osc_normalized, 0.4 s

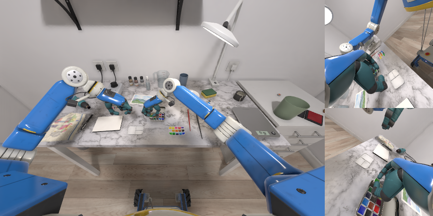R 549 69 33, -15 5 -99, 3 100 4, 4, tips 18 32 107, 19 58 108, 6 45 63. L 472 187 137, 0 -9 -100, 0 100 -9, 13, tips 17 -27 107, 17 -67 108, 6 -44 74. Base. Head 0 45. Camera 135 1 518, 71 0 -71, 0 -100 0

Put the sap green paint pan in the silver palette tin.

[0.003, -0.020, -0.048, -0.030, 0.044, 0.042, 1.00, 0.000, 0.000, 0.000, 0.000, 0.000, 0.000, 0.000, 0.000, 0.000, 0.000, 0.000, 0.000, 0.000, 0.000, 0.000, 0.72, 0.000, 0.000, 0.000, 0.000, 0.000, 0.000, 0.000, 0.000, 0.000, 0.000, 0.000, 0.000, 0.000, 0.000]
